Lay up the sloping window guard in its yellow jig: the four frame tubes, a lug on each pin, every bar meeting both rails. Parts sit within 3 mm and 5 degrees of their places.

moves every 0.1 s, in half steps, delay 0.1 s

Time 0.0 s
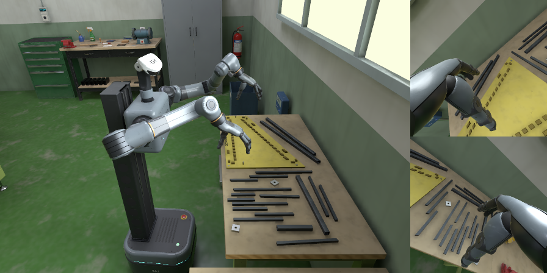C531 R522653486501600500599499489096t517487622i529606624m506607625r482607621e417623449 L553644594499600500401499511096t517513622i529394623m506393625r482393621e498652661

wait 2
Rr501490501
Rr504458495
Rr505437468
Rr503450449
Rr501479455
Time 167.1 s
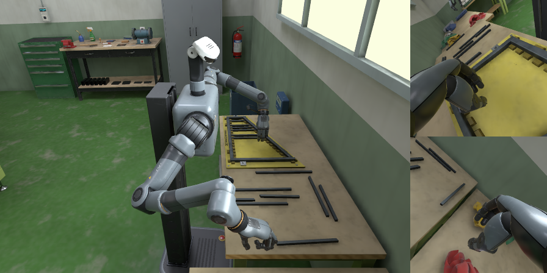C531 R532683387505600500600495505041t517518624i526576625m506576625r487541566e439671430 L573709585497600495505506600018t517471624i525436624m506436625r487460566e507630651

L513500370
L507500370
L501498369
L496498369498498499500
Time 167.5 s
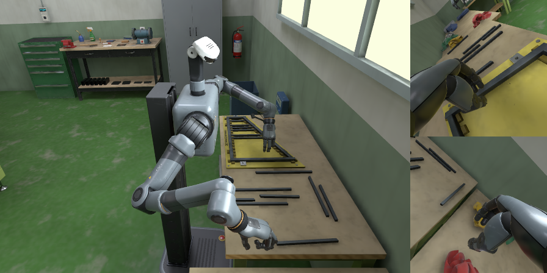C531 R532683387505600500600495505041t517518624i526576625m506576625r487541566e439672430 L575709557497600495505506600018t517471624i525436624m506436625r487460566e520646646

L491500370
L484500368
L478500369
L472500371
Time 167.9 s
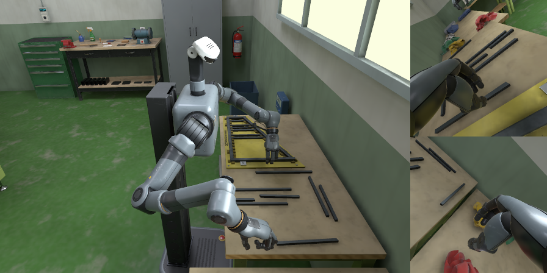C531 R532683387505600500600495505041t517518624i526576625m506576625r487541566e439672430 L572709533497600494505506600018t517471624i525436624m506436625r487460566e530658637

L466500370499500496500
L461500370
L456500371
L449500371
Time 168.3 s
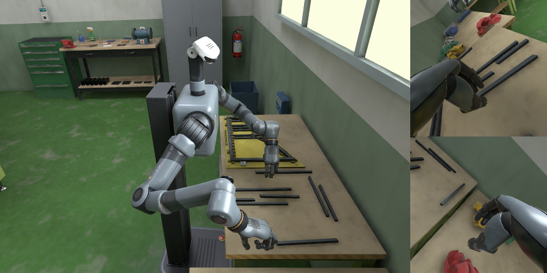C531 R532683387505600500600495505041t517518624i526576625m506576625r487541566e439672430 L565709505498600494505506600018t517471624i525436624m506436625r487460566e541672619

L447506379
L449516392499498498500
L457526416
L471530444
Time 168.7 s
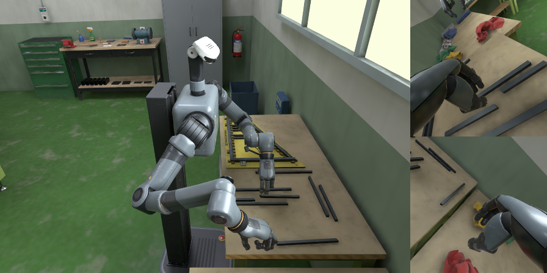C531 R532683387505600500600495505041t517518624i526576625m506576625r487541566e439672430 L554711480498600495504505600018t517471624i525436624m506436625r487460566e547680596

L485526473
L494520491
L498512501
L500504500
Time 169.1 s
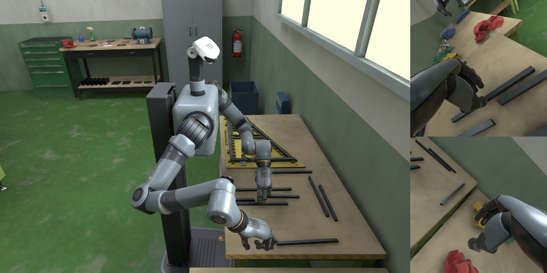C531 R532683387505600500600495505041t517518624i526576625m506576625r487541566e439672430 L551716475499600494504506600018t517471624i525436624m506436625r487460566e545683590

hold
hold
L500508500
L500518500498500501500
L500524500
